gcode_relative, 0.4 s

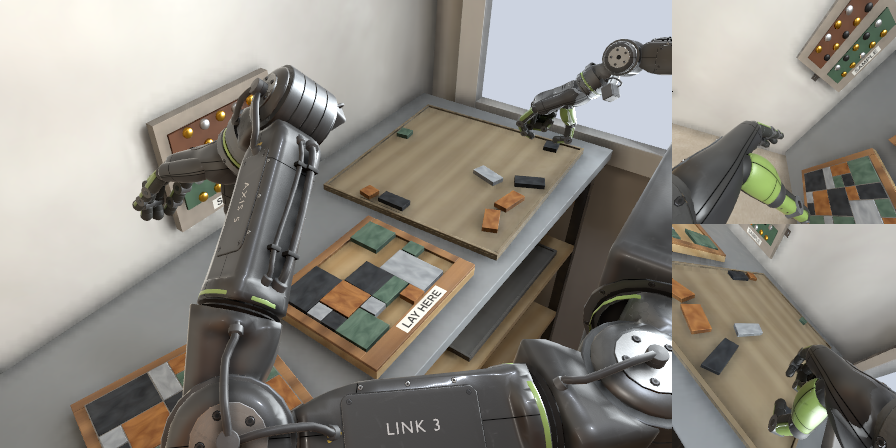R 364 -518 48, 6 3 -100, 95 30 6, 20, tips 17 22 106, 17 72 107, 7 43 74, -10 40 66, -21 39 59. L 513 258 275, 14 30 -94, -99 0 -15, 96, tips 15 12 123, 21 -106 124, 4 -106 125, -13 -107 122, -28 -104 102. Base. Camera 45 570 701, 50 -60 -63, -80 -60 -5

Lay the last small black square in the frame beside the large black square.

T1 G91 G1 X-3.9 Y-40.3 Z-25.2 A-0.1 B0.9 C-7.4 S20.3
T2 G91 G1 X-0.1 Y-0.4 Z0.1
